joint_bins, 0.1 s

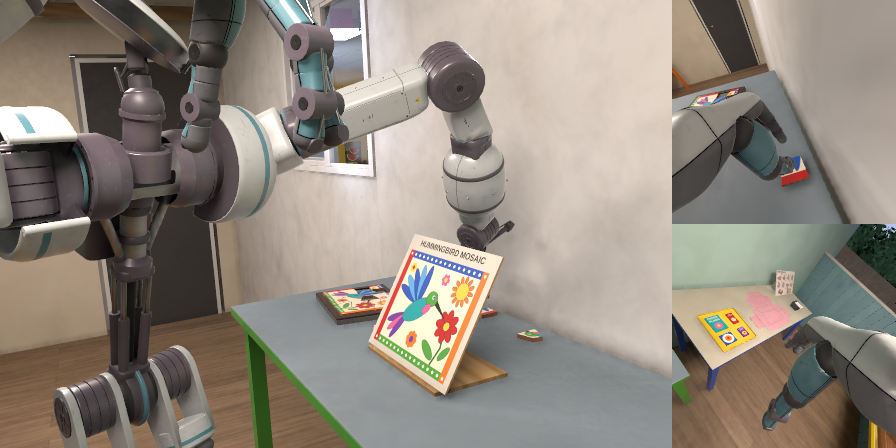R joints 108 54 -56 113 -107 102 -129, 648 -244 546, 0 0 -100, 100 0 0, 119, tips 21 -14 152, 30 130 154, 6 130 155. L joints -48 143 -48 100 125 -15 166, 230 892 70, 12 31 -94, 92 -38 -1, 16, tips 21 -33 153, 23 -83 154, 9 -54 93. Torso joints 530. Base. Camera 969 -515 538, -66 73 -16, 75 66 -6

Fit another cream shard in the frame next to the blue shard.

128 128 128 128 128 128 128 255 128 128 128 128 128 128 128 128 128 125 128 131 126 128 127 129 36 128 128 128 128 128 128 128 128 128 128 128 128 128
